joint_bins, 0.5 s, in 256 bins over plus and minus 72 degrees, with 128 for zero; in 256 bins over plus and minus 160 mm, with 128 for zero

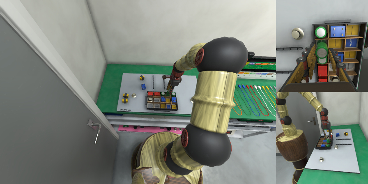R joints 20 7 37 97 -1 38 83, 509 -174 963, 0 -1 -100, -98 20 0, 33. Torso joints 258. Base. Camera 46 178 1736, 53 -9 -84, -16 -99 0

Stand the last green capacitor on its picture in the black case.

128 134 132 126 128 120 128 54 128 128 128 128
